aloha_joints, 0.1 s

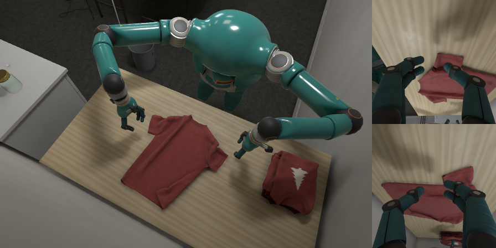R joints 107 81 -61 103 103 -86 -127, 536 -232 116, 8 20 -98, -99 8 -6, 39, tips 0 -29 146, 12 27 147, -12 28 147. L joints 101 85 -54 120 -73 88 55, 446 215 110, 0 -18 -98, 99 -11 1, 39, tips 0 28 146, 12 -27 147, -12 -27 147. Torso joints 339. Base. Camera 823 135 950, -41 -18 -90, -43 90 1
[1.771, 1.490, -0.940, 2.090, -1.271, 1.542, 0.957, 0.31, 0.000, 0.028, 0.146, 0.012, -0.027, 0.147, -0.012, -0.027, 0.147, 1.867, 1.409, -1.061, 1.797, 1.801, -1.503, -2.212, 0.31, 0.000, -0.029, 0.146, 0.012, 0.027, 0.147, -0.012, 0.028, 0.147, 0.339, 0.000, 0.000, 0.000]

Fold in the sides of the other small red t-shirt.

[1.773, 1.489, -0.940, 2.090, -1.271, 1.543, 0.958, 0.31, 0.000, 0.029, 0.146, 0.012, -0.027, 0.147, -0.012, -0.027, 0.147, 1.837, 1.476, -1.036, 1.913, 1.842, -1.514, -2.229, 0.31, 0.000, -0.028, 0.146, 0.012, 0.027, 0.147, -0.012, 0.027, 0.147, 0.339, 0.000, 0.000, 0.000]
